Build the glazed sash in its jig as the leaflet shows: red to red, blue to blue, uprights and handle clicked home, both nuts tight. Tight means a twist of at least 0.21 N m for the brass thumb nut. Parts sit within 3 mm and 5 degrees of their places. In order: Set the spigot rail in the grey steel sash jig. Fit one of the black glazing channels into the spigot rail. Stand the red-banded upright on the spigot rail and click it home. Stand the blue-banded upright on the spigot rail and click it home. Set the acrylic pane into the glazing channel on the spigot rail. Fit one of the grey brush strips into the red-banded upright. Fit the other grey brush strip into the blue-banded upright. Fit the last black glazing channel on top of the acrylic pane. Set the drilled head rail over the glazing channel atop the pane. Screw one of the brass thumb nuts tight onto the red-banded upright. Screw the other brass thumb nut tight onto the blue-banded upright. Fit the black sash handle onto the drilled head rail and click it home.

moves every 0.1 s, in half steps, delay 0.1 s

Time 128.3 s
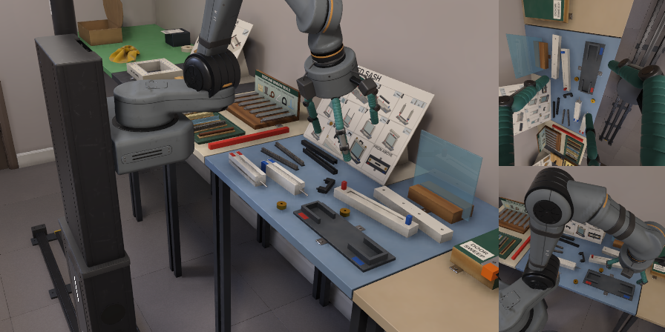C527 R556616510530593521488525404128e495522531

hold
B500505500
B500516500
B500526500
B500526500
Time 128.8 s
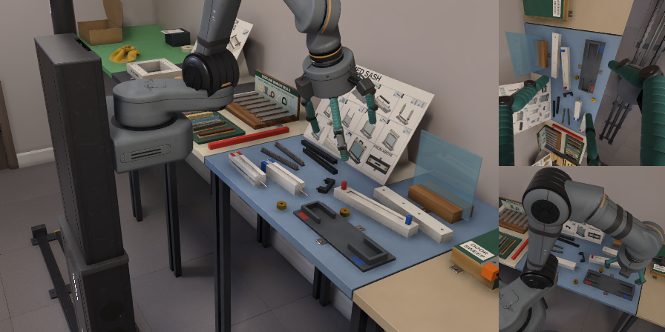C527 R554617513529593521488526404128e494522534

B500515500
hold
hold
hold
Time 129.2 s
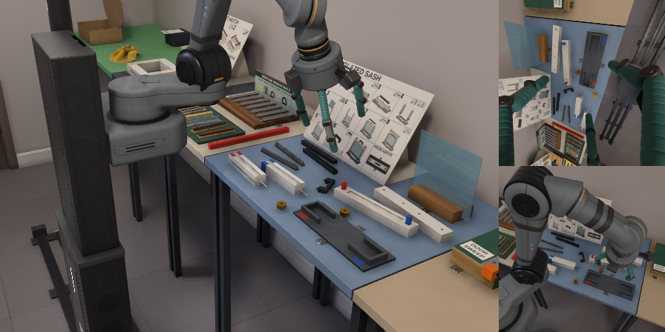C527 R551616519530593521488525404128e490522540

hold
hold
hold
hold
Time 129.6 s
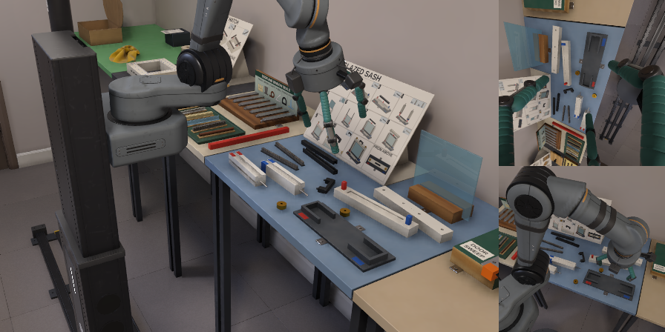C527 R551616519530593521489525404128e490522540

hold
hold
hold
R502502500500498500500
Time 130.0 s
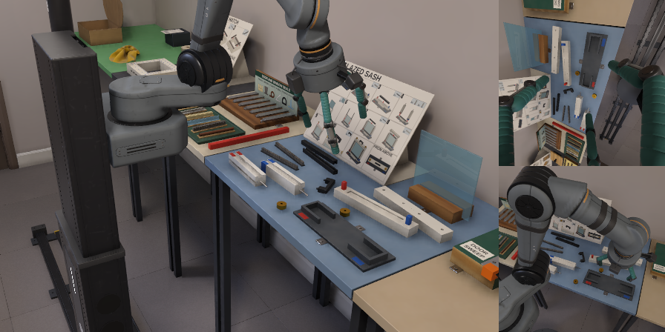C527 R551616518530593521488525404128e490522540

R510508502496494499500
R519516506492486501500
R528528511488476500500e534514504
R540540515486466499500e545524508
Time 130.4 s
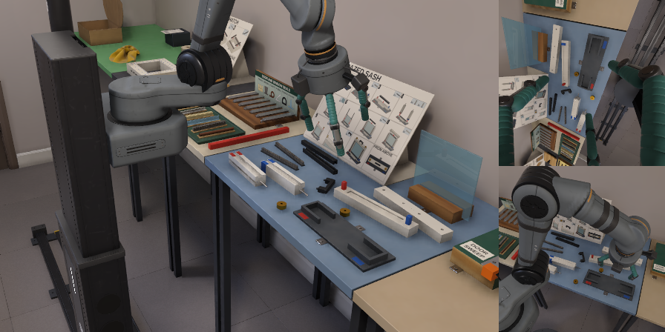C527 R554619519528594520496522402128e492523540

R549550521482460499500e551530511
R554560528478454498500e556538518
R556568537476448496500e556546529
R558578547476444496500e554556536
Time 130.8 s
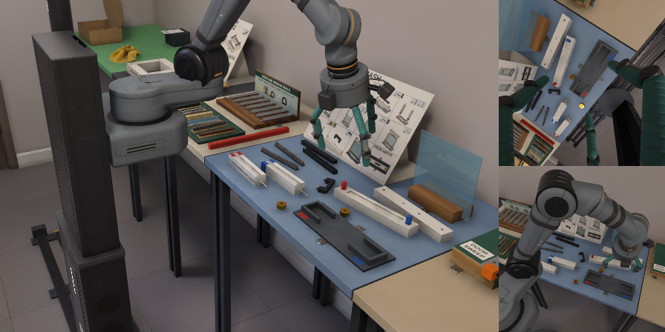C527 R564631524523596515528509404128e504529542

R557584557476442496500e551564544
R552588560476442496500e544564549
R543590565477444494500e537570554
R535586565479446492500e522566555
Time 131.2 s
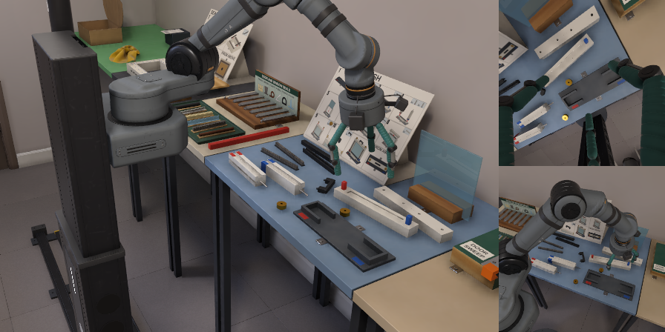C527 R576649536520598508566493425128e516543550

R525578564481452492500e517566552
R519568554485460495500e508558546
R512556545489468496500e503548537
R508540532492478497500e499530526
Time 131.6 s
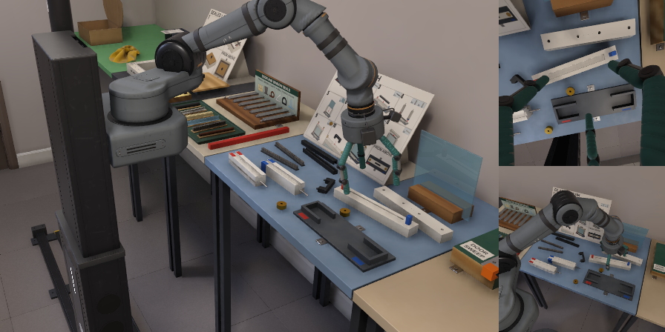C527 R581666549521598503587483453128e520557560

R505522519494486497500e497516518
hold
hold
hold
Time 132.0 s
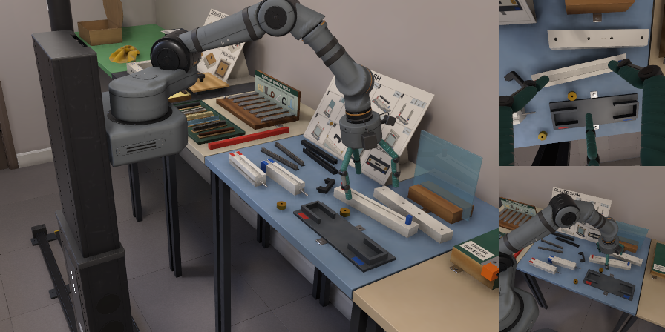C527 R582670553522597502590480462128e520562564

hold
R500500500500500500460
R500500500500500500460
R500500500500500500460
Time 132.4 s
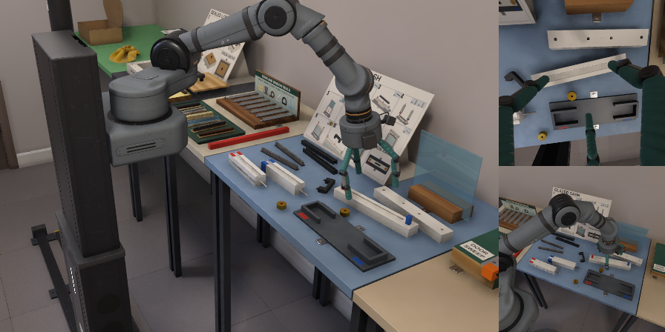C527 R582670553522597502590480461125e520562564

R500500500500500500460
R500500500500500500461
hold
hold
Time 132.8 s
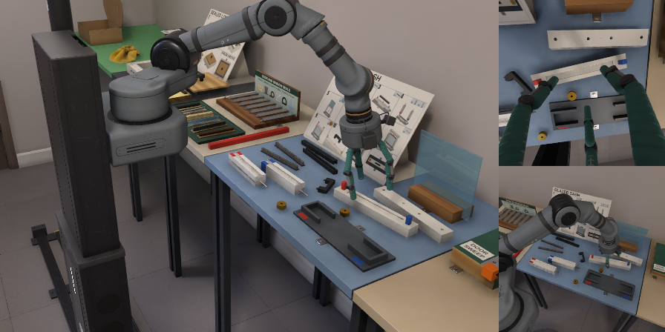C527 R582670553522597502590480461092e520562564

hold
hold
hold
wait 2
R517522509500500512500
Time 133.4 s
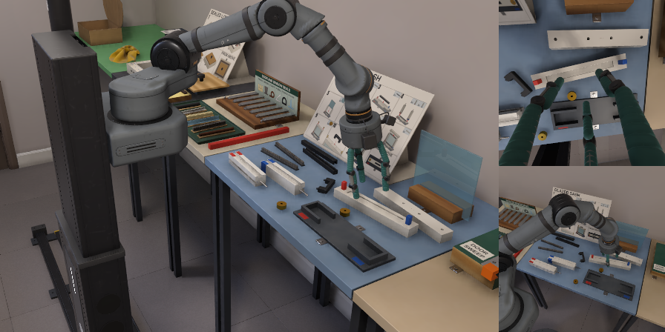C527 R582670553522597502590480461076e520562564

R534544516500500524500
R543556518497502530500
R538554515497502526500
R520546512499500514500
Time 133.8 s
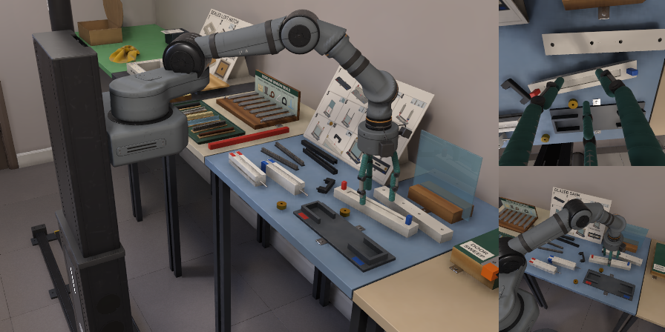C527 R589679556505600500592496461076e533572564

R507538507501500504500
R501532504
R502530502
R502520502
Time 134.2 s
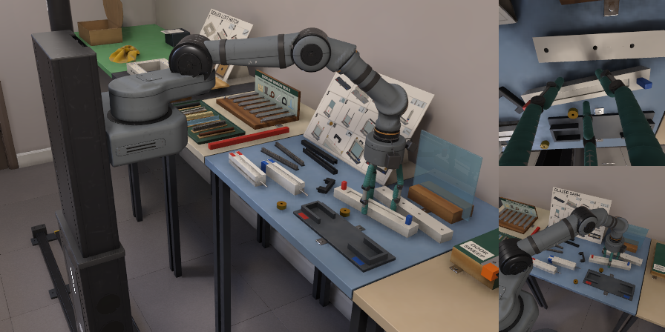C527 R591687557500600500592500460076e540582563

R500506500500498500500
hold
R500500500500500500460
R500500502500500500460
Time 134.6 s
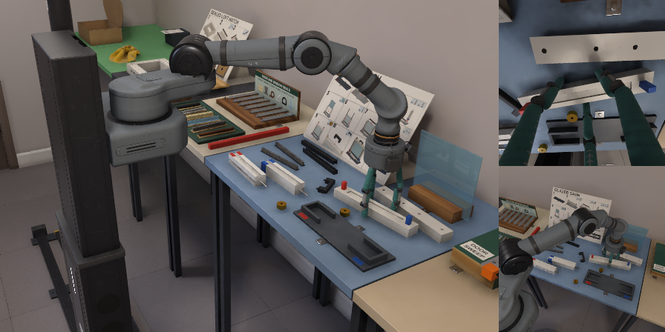C527 R591689557500600500592500461076e541584563

R500500500500500500460
R500500500500500500460
R500500500500500500460
R500500500500500500490
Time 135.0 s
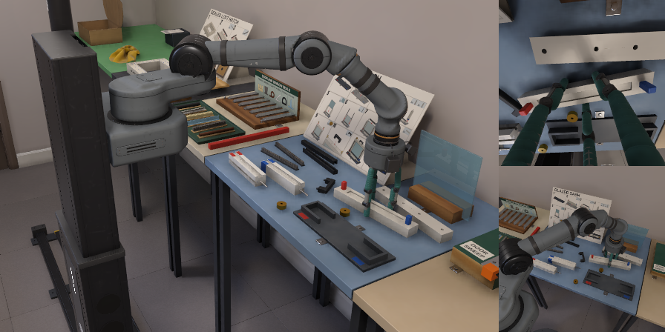C527 R591689557500600500592500461058e541584563

R500500500500500500490
R500500500500500500490
hold
hold
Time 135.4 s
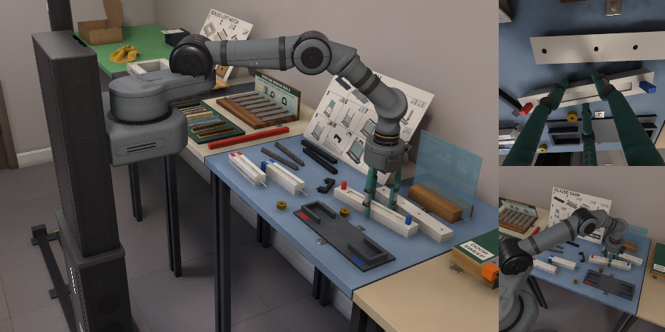C527 R591689557500600500592500461057e541584563

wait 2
R498472498500502498500
R492446490500504498500
R469440468499508494500
R445452443499512492500
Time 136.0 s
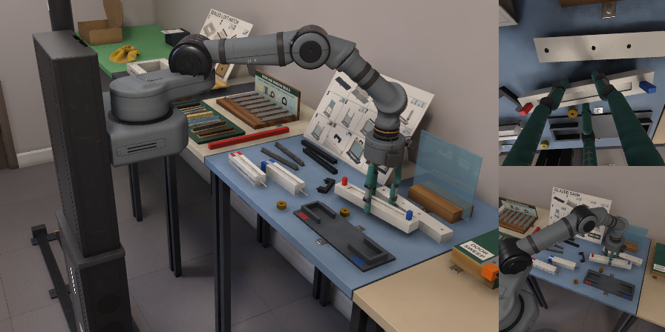C527 R590683556501600501592499460057e539579563

R431468430501514494500
R426482427500512500500
R427498430501508506500
R433508435500506512500
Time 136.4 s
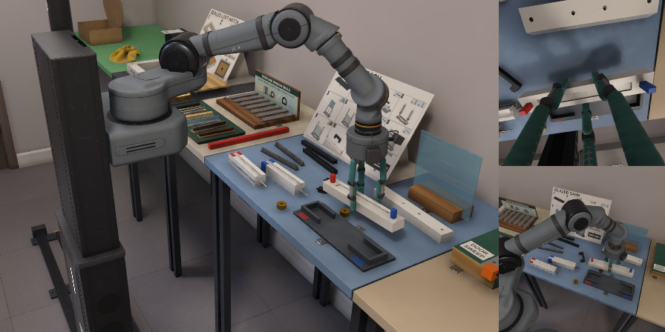C527 R576676542507600500587494452057e527566557

R450520450500504512500
R469526470501504508500
R486520487
hold
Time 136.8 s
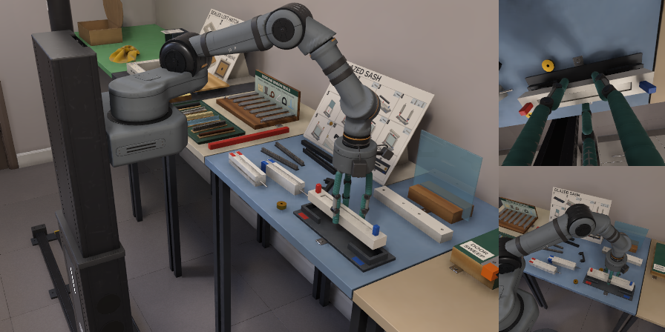C527 R565680532500600501586501449057e526566549

R500498500
hold
hold
R500504500
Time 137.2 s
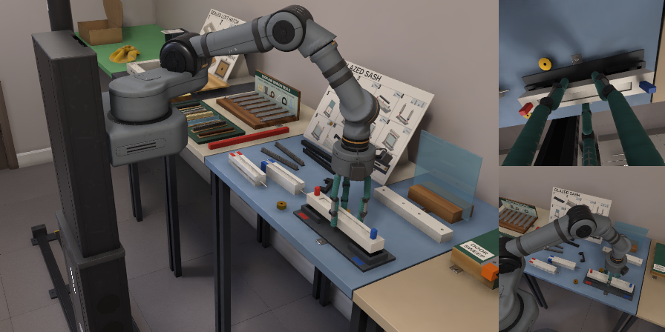C527 R565681531499600501586501448057e526567549

R500508500498498500500
R500510500
R498508500
R498508500
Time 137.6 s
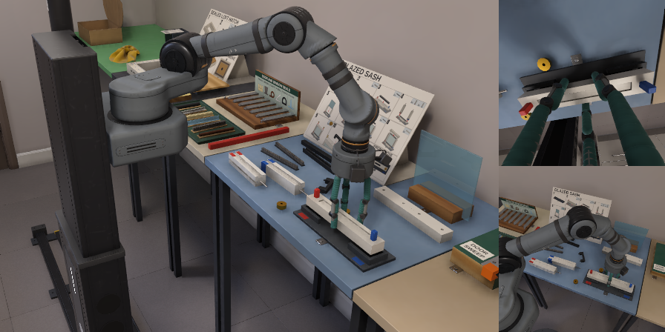C527 R565682531499600500586500449057e526568549

R500510500
R502510500
R500512500
R500500500500500500500
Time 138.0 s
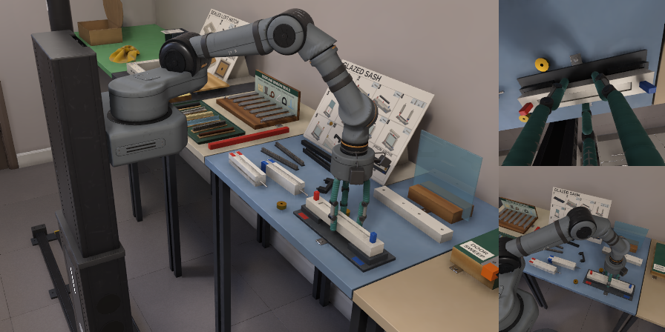C527 R565684531500600499586500449057e526569550

R500498500504500501500
hold
hold
hold
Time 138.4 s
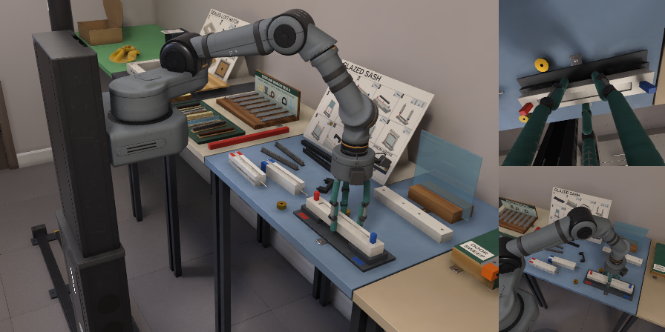C527 R565684531499600500586500449057e526569549

hold
R500500500
R500504500502500500500
R500506500
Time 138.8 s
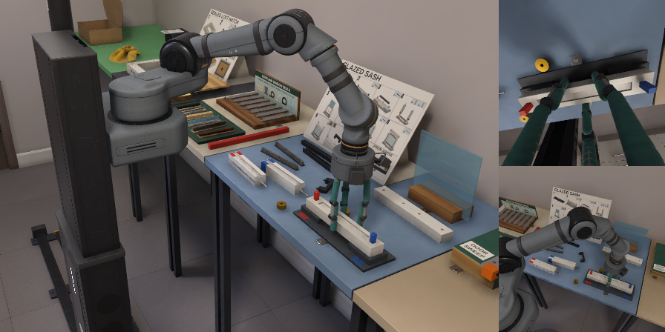C527 R565684531499600500586500449057e526569549

R500508500
R500510500
R500510500
R500510500
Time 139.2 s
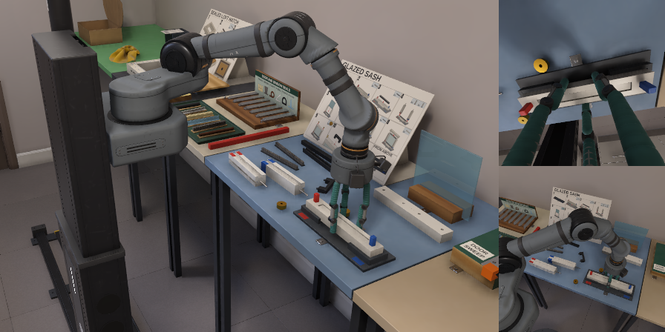C527 R565686531499600501586501449057e527570548

R500510500
R500510502
hold
R500500500
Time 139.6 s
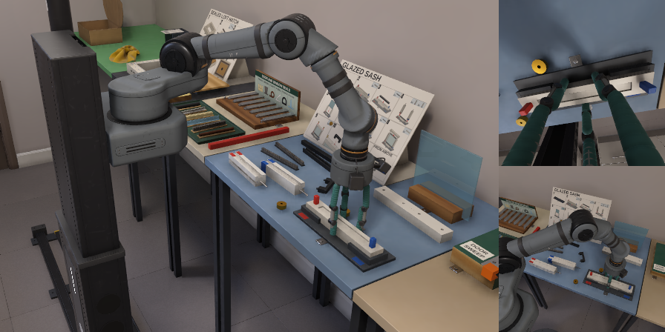C527 R565687531500600500586501449057e527571548

hold
hold
hold
hold
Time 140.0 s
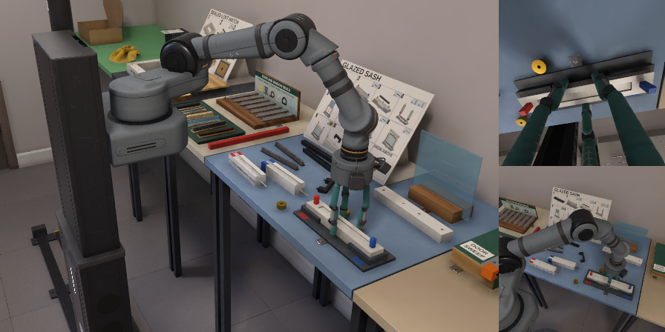C527 R565687531500600500586501449057e527571548

hold
R500500502500500502515
hold
hold
hold
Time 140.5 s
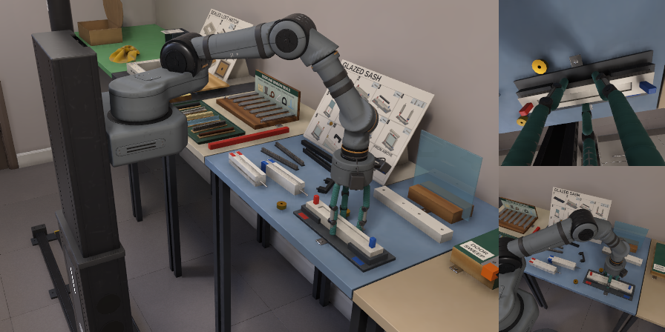C527 R565687531499600500586501449061e528571549

hold
hold
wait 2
R498474500
R499446504500500498463
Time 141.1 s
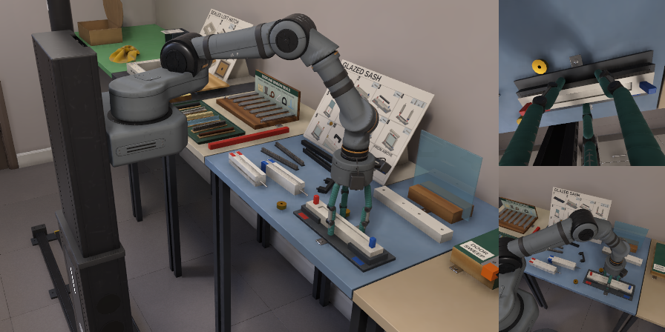C527 R565687531499600500586501449072e528571549

R501434527504502489500
R502440555508506479500
R504454580511506474500
R505468596511506472500
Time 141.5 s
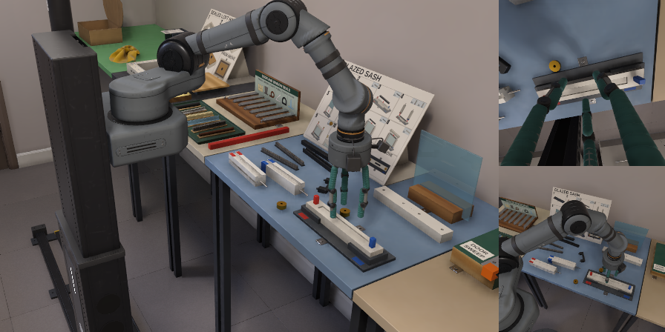C527 R565674537507600503585495447059e520560553

R504478600509508473500
R502484600509506475500
R500486602508504481500
R496488601506504487500
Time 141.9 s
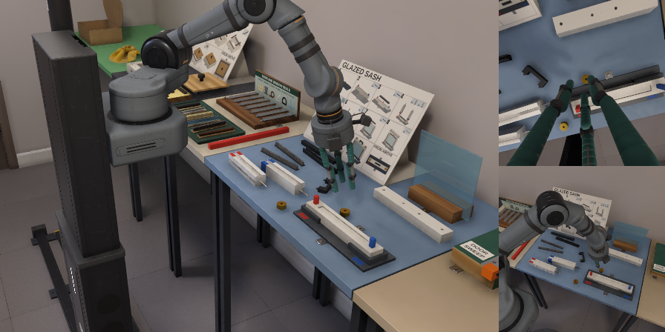C527 R566669558528596509580482442035e508554565

R495492603505502493500
R491494604
R489496602502500502500
R487498601501500506500e505488560
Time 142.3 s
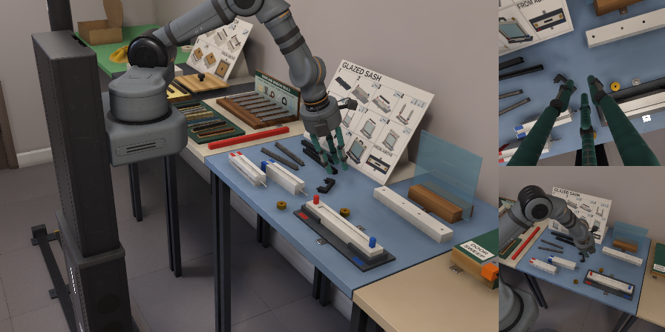C527 R565667581534593512577479440035e501553578

R486500601501498508500
R483502603500496510500
R482504600500498512500
R482508598500498512500
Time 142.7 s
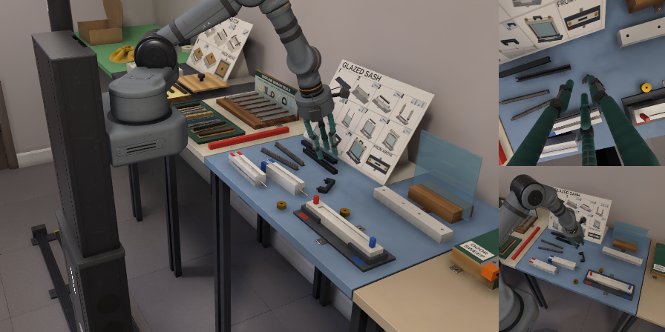C527 R561667603529595512579483441035e504550591

R482512598502498513500
R483516594502498511500
R487522573501500506500
R493524550501500504500
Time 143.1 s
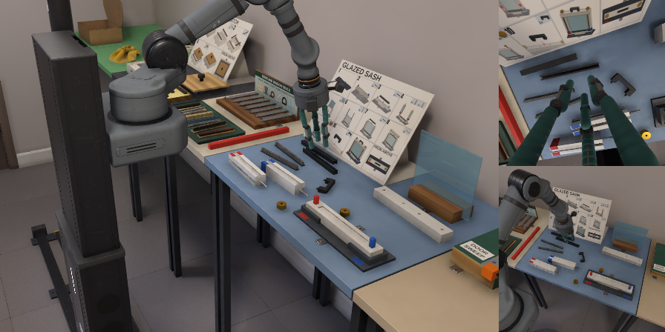C527 R557669624520597512581490442035e506552604

R497514526
hold
hold
hold
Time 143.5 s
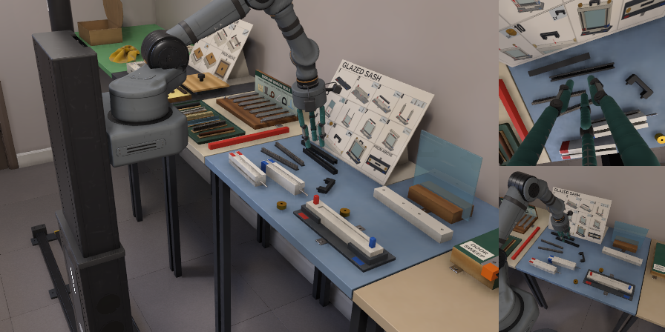C527 R557673631518598512581492442035e507555608

R516526511494498513500
R533550520484498523500
R540560517481500525500
R530554514487500518500
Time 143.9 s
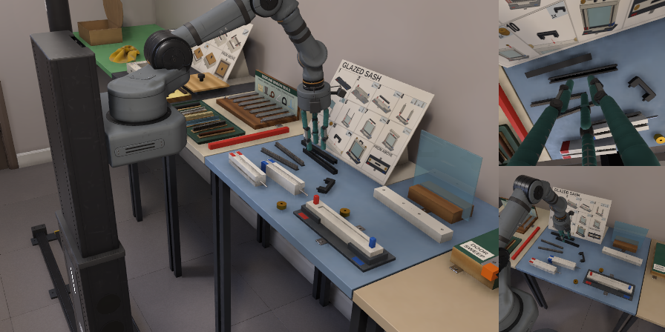C527 R559677633510599507582496444035e514563611

R513544506494500509500
R501534504
R502520502
hold
